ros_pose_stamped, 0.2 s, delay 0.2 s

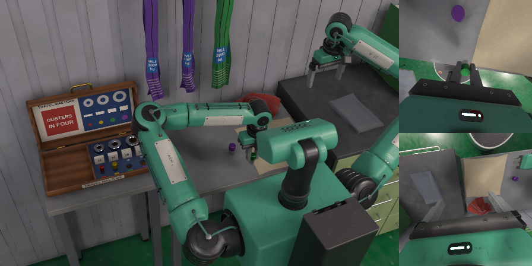R 442 -364 320, 0 0 -100, -1 100 0, 110. L 404 -93 74, -1 0 -100, -7 -100 0, 21. Base. Camera -528 555 1282, 65 -30 -70, -40 -92 3
right_pose: {position: {x: 0.4417, y: -0.3644, z: 0.3195}, orientation: {x: 0.005, y: -1.000, z: 0.001, w: 0.001}}
right_gripper: {position: 0.1100}
left_pose: {position: {x: 0.4044, y: -0.0927, z: 0.0743}, orientation: {x: -0.999, y: 0.033, z: 0.003, w: 0.002}}
left_gripper: {position: 0.0207}
base: {forward: 0.0000, left: 0.0000, turn_left: 0.000}

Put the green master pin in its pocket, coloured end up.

right_pose: {position: {x: 0.4421, y: -0.3640, z: 0.3193}, orientation: {x: 0.005, y: -1.000, z: 0.001, w: 0.002}}
left_pose: {position: {x: 0.4303, y: -0.0312, z: 0.0997}, orientation: {x: -0.999, y: 0.033, z: 0.004, w: 0.002}}
left_gripper: {position: 0.0004}
base: {forward: 0.0000, left: 0.0002, turn_left: 0.000}
